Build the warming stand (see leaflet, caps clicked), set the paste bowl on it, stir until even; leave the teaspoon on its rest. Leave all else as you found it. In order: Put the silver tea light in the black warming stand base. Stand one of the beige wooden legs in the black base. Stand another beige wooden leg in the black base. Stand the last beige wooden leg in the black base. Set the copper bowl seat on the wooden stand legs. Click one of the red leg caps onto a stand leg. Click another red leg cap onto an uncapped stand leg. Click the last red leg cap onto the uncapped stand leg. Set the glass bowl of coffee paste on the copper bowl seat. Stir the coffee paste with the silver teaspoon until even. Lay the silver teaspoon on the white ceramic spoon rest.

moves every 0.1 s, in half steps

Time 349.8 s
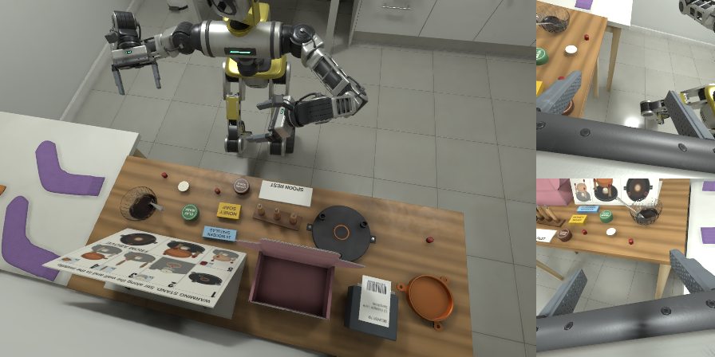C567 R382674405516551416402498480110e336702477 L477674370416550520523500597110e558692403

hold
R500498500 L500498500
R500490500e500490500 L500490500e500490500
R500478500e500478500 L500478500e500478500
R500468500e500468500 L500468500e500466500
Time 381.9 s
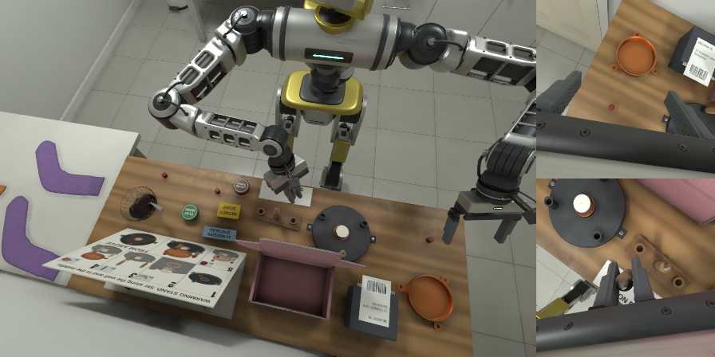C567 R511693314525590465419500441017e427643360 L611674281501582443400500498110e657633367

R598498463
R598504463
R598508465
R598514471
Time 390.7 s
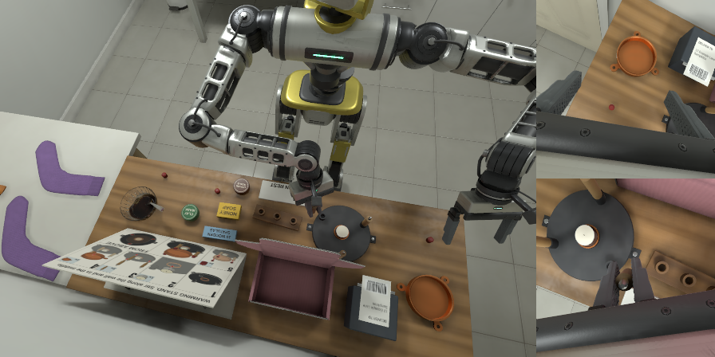C567 R525703307515591461407499463017e445651350 L611674281501582443400500498110e657633368

R566530500500492500500e554516481
R535534501500494498500e527512492
R512524501
hold
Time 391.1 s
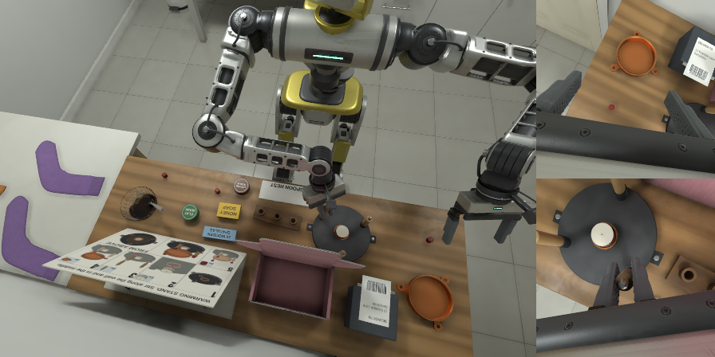C567 R532708307517591461408500460017e453653347 L611674281501582443400500498110e657633367

hold
hold
R498510500
R498518500500500502500
R498520500
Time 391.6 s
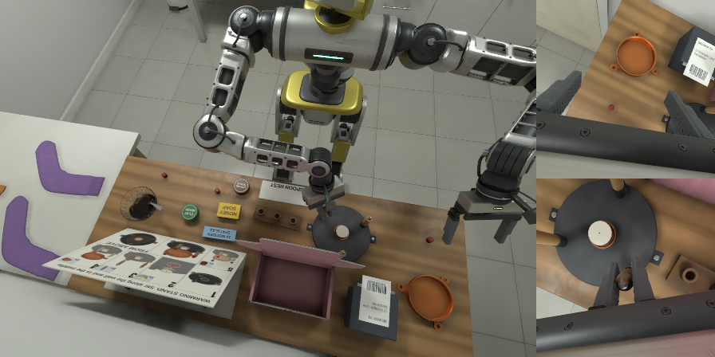C567 R532711307516591461408499460017e453654347 L611674281501582443400500498110e657633368

R500516498
R500520500
R500524500
R500530502500500500500
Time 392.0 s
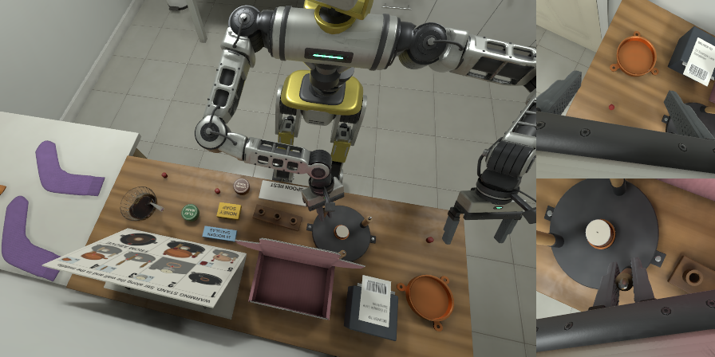C567 R532714307517590461408499460017e454656348 L611674281501582443400500498110e657633368

R500534502
R500532500
R500526500
hold
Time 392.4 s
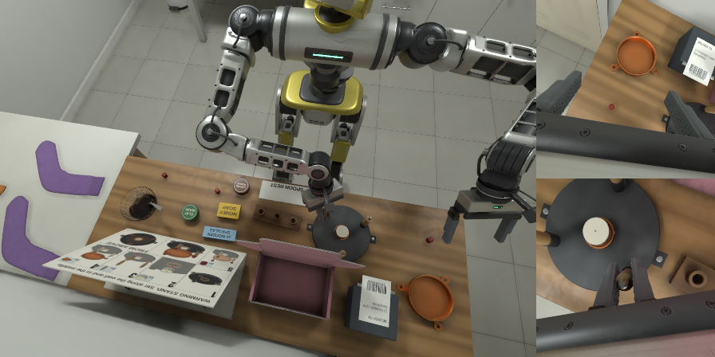C567 R532716307517590460408499460017e454657348 L611674281501582442400500498110e657633368

hold
R500514500
R500506502
R500504502
hold
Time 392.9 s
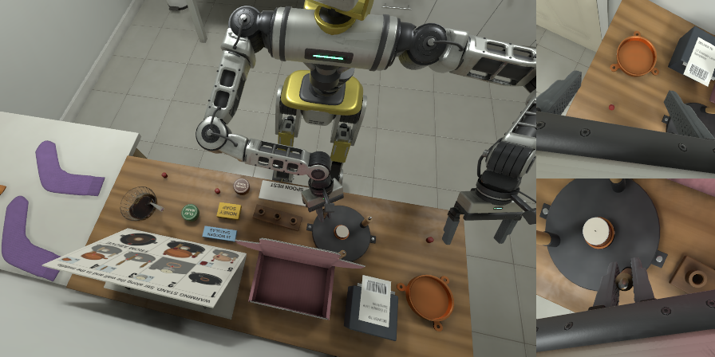C567 R532716307517590460408499460017e454657348 L611674281501582443400500498110e657633368

hold
hold
L502516486502498500460
L506534469504496499460
L511556449508496500460
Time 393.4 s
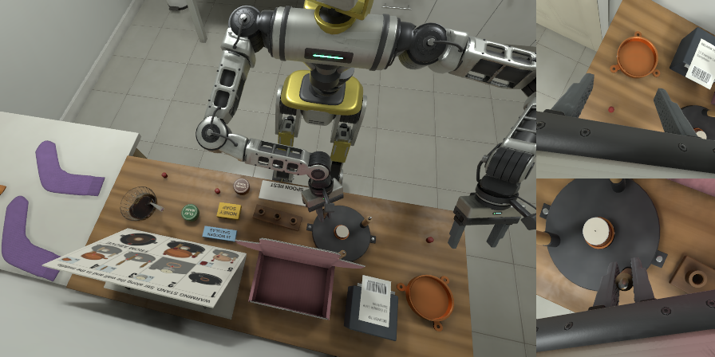C567 R532716307517590460408499460017e454657348 L611677278502583444400500497070e656636365

L512570435510494501462e474542450
L514578429510494501500e465544444
L514578427508494500500e459544442
L514580429510494501500
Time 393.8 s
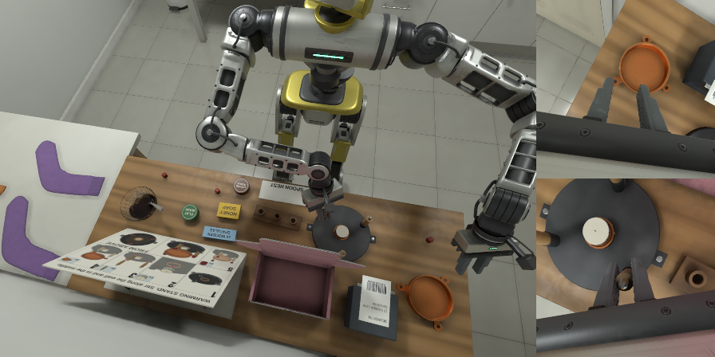C567 R532716307517590460408499460017e454657348 L614693264503587451400500493032e649645353

L513576431510494501500
L510560445508494500500
L508542461
L505520479500498500500
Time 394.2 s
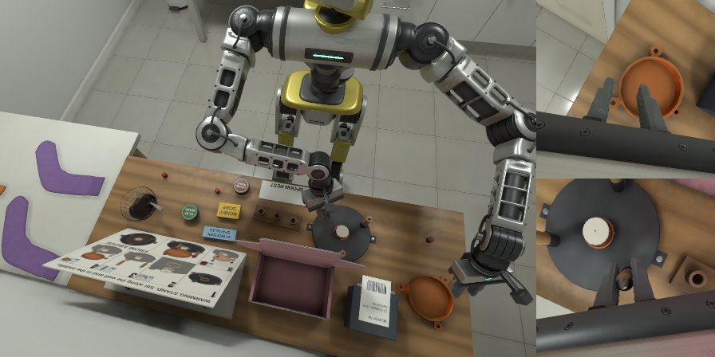C567 R532716307517590460408499460017e454657348 L616706252505590456401500489032e639652343

L502506492
hold
hold
L500520500
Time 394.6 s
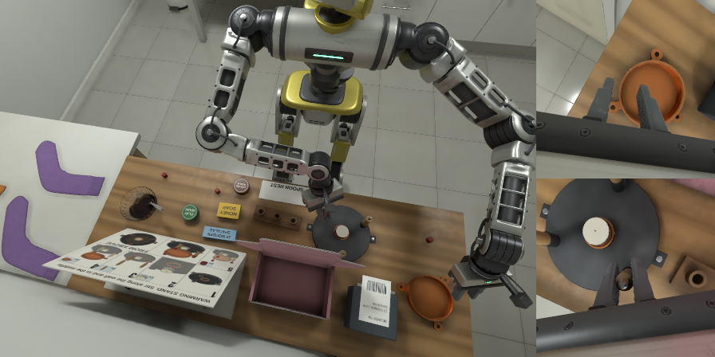C567 R532716307517590460408499460017e454657348 L617707251505590456401500489032e638653343

L500542498
L500560498
L500566500
L500556500
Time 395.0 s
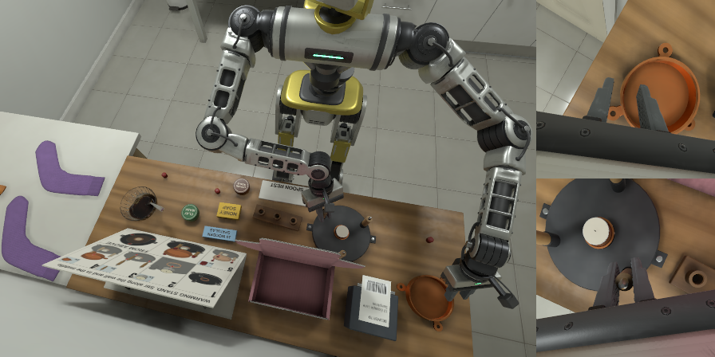C567 R532716307517590460408499460017e454657348 L617718250505590456401500489032e636657342

L500538500
L500518500
hold
hold
R500500500500500500500
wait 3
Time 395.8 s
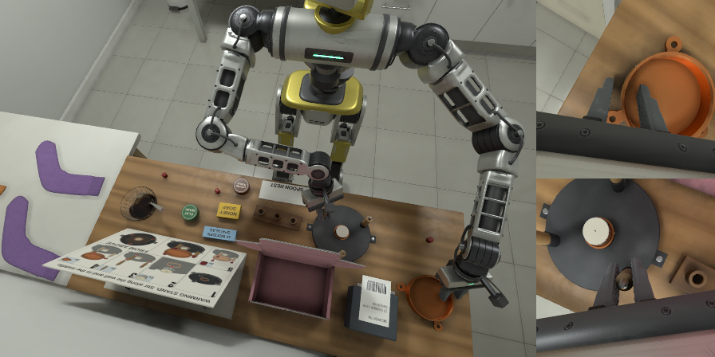C567 R532716307517590460408499460017e454657348 L617723250505590456401500489032e635659342

R500500500500500500525 L500500500500500500468
hold
hold
hold
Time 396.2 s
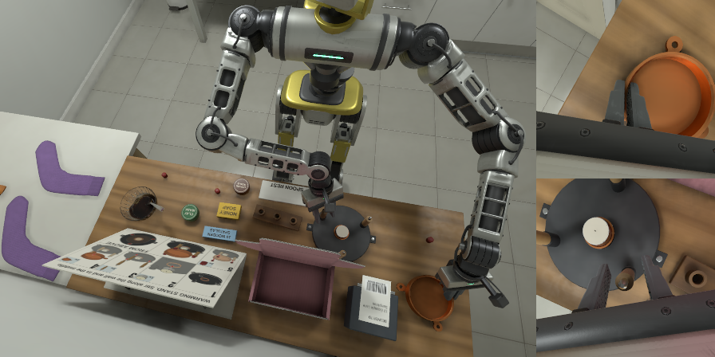C567 R532716307517590460408499460042e454657348 L617723250505590456401500489006e635659342

hold
R500488500 L500486502
R500470500 L499468504500502500500
R500446502 L498440516500504502500
R498430501 L496422538500508502500
